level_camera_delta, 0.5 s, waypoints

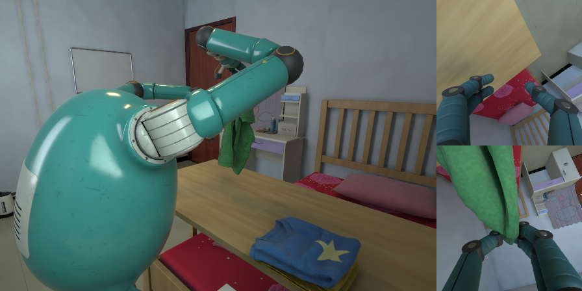R 107 -40 994, 62 45 65, -62 -23 75, 0, tips 0 -9 146, 12 5 147, -12 4 148. L -39 261 1260, 26 93 27, -5 -27 96, 53, tips 0 36 145, 12 -34 147, -12 -34 147. Base. Camera 1273, 0 24 97, 100 -1 0

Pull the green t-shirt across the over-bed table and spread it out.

R490502484503506527500t500512495i500492497m500489495 L500500500500500500501t500500500i500500500m500500500
